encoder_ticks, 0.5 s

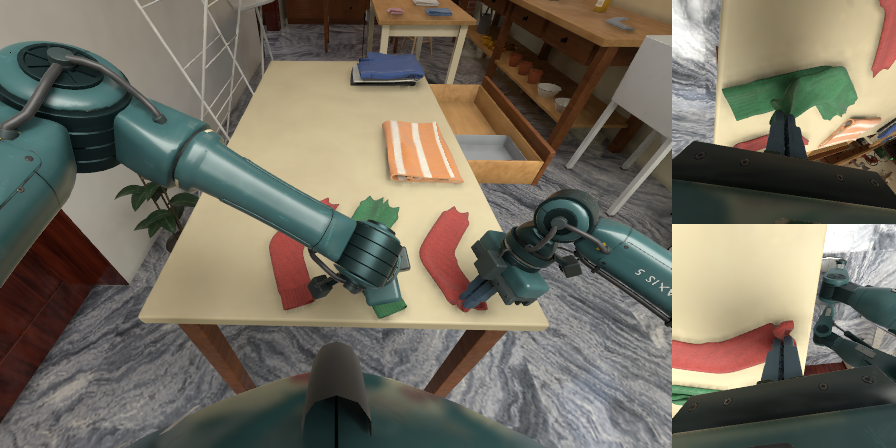R joints 29 56 -37 113 -102 88 -58, 382 -236 168, -5 32 -95, -99 -15 0, 3. L joints 99 3 -117 109 -128 61 39, 417 -82 206, 50 -23 -84, 87 17 47, 3. Torso joints 378. Base. Head 0 46. Camera 110 0 638, 70 0 -72, 0 -100 0
2374,2687,1628,3333,886,3051,1387,3,3172,2082,712,3288,590,2738,2492,3,378,0,0,2048,2049,2569

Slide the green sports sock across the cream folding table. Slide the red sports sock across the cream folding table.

2374,2687,1628,3332,886,3051,1387,1,3160,2087,715,3270,633,2704,2466,0,377,0,0,2048,2050,2569
